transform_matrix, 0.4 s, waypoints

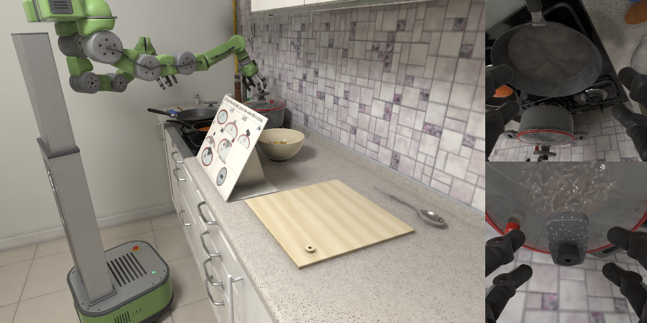R 825 -184 1129, 48 0 -88, -1 100 0, 70, tips 18 -43 147, 18 43 146, -18 42 146, -18 -41 146. L 554 279 1131, 32 -36 -88, 75 66 0, 90, tips 19 52 147, 18 -54 146, -18 -53 147, -18 53 146. Base. Camera -272 -1462 1429, 56 73 -39, 78 -62 -3
right matrix: -0.875 -0.009 0.484 0.825 -0.007 1.000 0.005 -0.184 -0.484 0.001 -0.875 1.129; gripper: 0.070; thumb: 0.018 -0.043 0.147; index: 0.018 0.043 0.146; middle: -0.018 0.042 0.146; ring: -0.018 -0.041 0.146
left matrix: -0.578 0.752 0.316 0.554 0.661 0.659 -0.358 0.279 -0.478 0.002 -0.878 1.131; gripper: 0.090; thumb: 0.019 0.052 0.147; index: 0.018 -0.054 0.146; middle: -0.018 -0.053 0.147; ring: -0.018 0.053 0.146
base: 0.000 0.000 0.000

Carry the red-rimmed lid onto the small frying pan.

right matrix: -0.877 -0.009 0.480 0.755 -0.007 1.000 0.005 -0.185 -0.480 0.001 -0.877 1.164; gripper: 0.068; index: 0.018 0.041 0.146; ring: -0.018 -0.042 0.146
left matrix: -0.578 0.752 0.317 0.554 0.661 0.659 -0.358 0.279 -0.478 0.003 -0.878 1.131; index: 0.018 -0.053 0.146; middle: -0.018 -0.052 0.146
